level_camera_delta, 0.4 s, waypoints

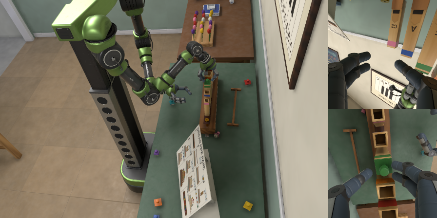R 93 1161 1189, -3 100 2, -99 -3 17, 35, tips 0 -27 146, 12 25 146, -12 25 147. L -43 1241 1140, 76 -5 -64, 64 0 76, 43, tips 0 31 145, 12 -29 146, -12 -29 146. Base. Camera 1481, -11 76 64, 99 14 0

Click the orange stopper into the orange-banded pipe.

R500473500500500500499t500501500i500501500m500500500 L500500500500500500501t500500500i500500500m500500500 B500500500
